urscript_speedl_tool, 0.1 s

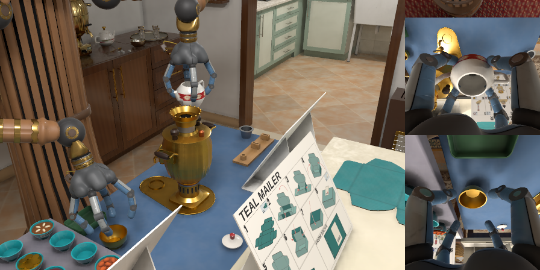R -287 718 889, 31 93 -20, 94 -27 22, 104, tips 0 -62 179, 62 0 179, 0 62 179, -62 0 179. L -54 470 1292, 0 100 0, -20 0 98, 95, tips 0 57 178, 57 0 179, 0 -57 178, -57 0 178. Base. Camera 1504, -1 45 89, 100 2 0

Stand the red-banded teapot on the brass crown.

speedl(in_tool([0.000, 0.000, 0.000, 0.00, 0.00, 0.00]), a=5) # right
rq_move(119) # right
set_thumb([0.000, 0.000, 0.000]) # right
set_index([0.000, 0.000, 0.000]) # right
set_middle([0.000, 0.000, 0.000]) # right
set_ring([0.000, 0.000, 0.000]) # right
speedl(in_tool([0.048, -0.142, -0.172, 0.00, 0.00, 0.00]), a=5) # left
rq_move(151) # left
set_thumb([0.000, 0.000, 0.000]) # left
set_index([0.000, 0.000, 0.000]) # left
set_middle([0.000, 0.000, 0.000]) # left
set_ring([0.000, 0.000, 0.000]) # left
set_base([0.000, 0.000, 0.00])
